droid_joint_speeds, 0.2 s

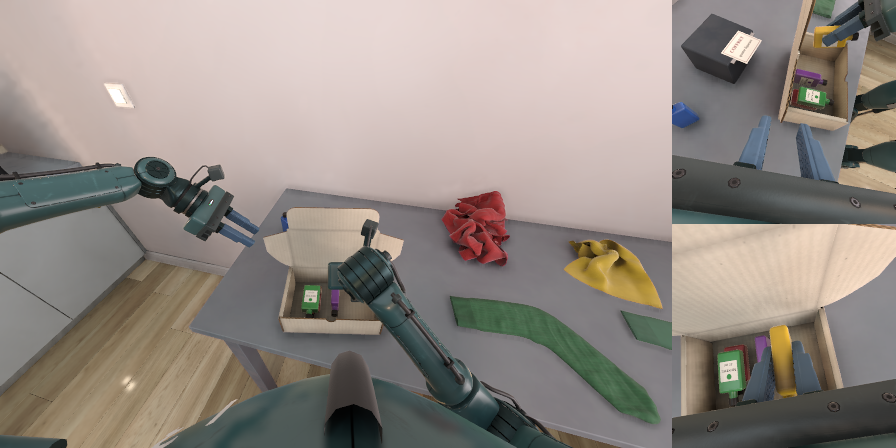R joints 20 2 -45 117 -9 -104 39, 433 -23 125, 57 2 -82, 4 -100 1, 19. L joints 93 59 -108 89 137 -57 -79, 493 217 185, 3 -70 -72, -100 -3 -2, 30. Torso joints 436. Base. Head 3 42. Camera 113 4 570, 74 4 -67, 5 -100 0

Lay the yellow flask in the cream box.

[-0.01, 0.00, 0.00, -0.01, 0.00, 0.02, 0.00, 0.87, 0.00, 0.00, 0.00, 0.00, 0.00, 0.00, 0.00, 0.73, 0.000, 0.000, 0.000, 0.00, 0.00, 0.00]
